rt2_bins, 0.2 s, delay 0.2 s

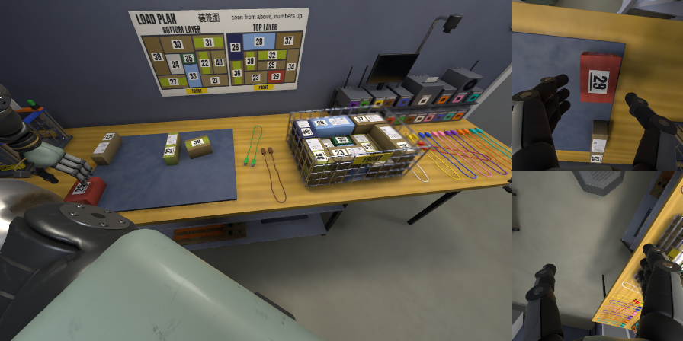R 438 -303 395, 0 0 -100, 48 88 0, 126, tips 0 -75 145, 23 74 147, 0 74 147, -23 74 147. L 159 791 125, 0 0 -100, -59 81 -1, 85, tips 0 52 145, 23 -51 147, 0 -51 147, -23 -51 146. Base. Head 29 49. Camera 121 40 615, 58 32 -75, 48 -88 0

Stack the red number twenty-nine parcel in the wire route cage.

0 128 128 128 128 128 128 0 128 128 128 128 128 128 128 128 128 128 128 128 128 127 111 128 128 128 81 128 128 128 128 128 128 128 128 128 128 128 128 128 128 128 128 128
